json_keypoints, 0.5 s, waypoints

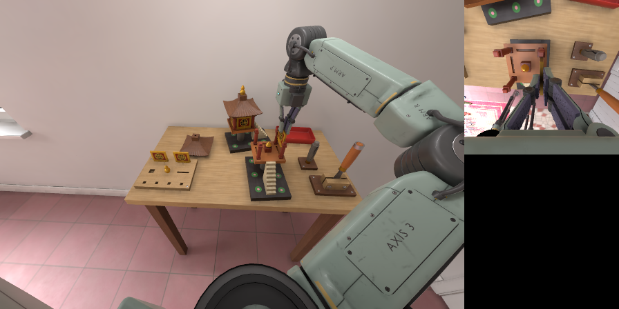R 749 14 225, 0 0 -100, 37 -93 0, 5. Base. Camera 234 27 547, 69 24 -68, 33 -94 0
{"arm": {"points": [748.9, 14.4, 344.8, 744.3, 26.0, 224.8, 753.6, 2.5, 224.8]}, "base": [0.0, 0.0, 0.000]}

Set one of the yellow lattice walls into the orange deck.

{"arm": {"points": [748.7, 14.5, 314.7, 744.7, 24.9, 194.7, 753.0, 4.2, 194.7]}, "base": [-0.1, -0.1, 0.000]}
